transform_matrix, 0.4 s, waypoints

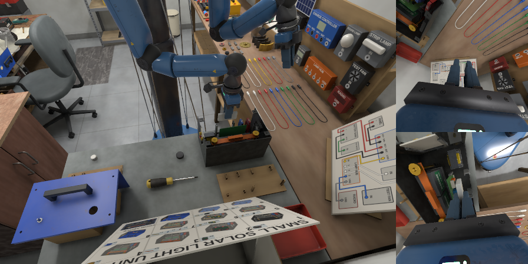R 414 27 160, 0 -1 -100, -90 44 -1, 9. L 454 282 318, 37 7 -93, -17 99 0, 16. Base. Camera 811 -401 726, -53 37 -76, 58 81 -1
right matrix: -0.435 -0.900 0.001 0.414 -0.900 0.435 -0.010 0.027 0.009 -0.006 -1.000 0.160; gripper: 0.009
left matrix: -0.912 -0.172 0.372 0.454 -0.159 0.985 0.066 0.282 -0.378 0.001 -0.926 0.318; gripper: 0.016
base: 0.000 0.000 0.000

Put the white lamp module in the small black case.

right matrix: -0.419 -0.908 0.002 0.401 -0.908 0.419 0.000 0.039 0.000 -0.002 -1.000 0.121; gripper: 0.000
left matrix: -0.912 -0.172 0.372 0.455 -0.159 0.985 0.066 0.282 -0.377 0.001 -0.926 0.317
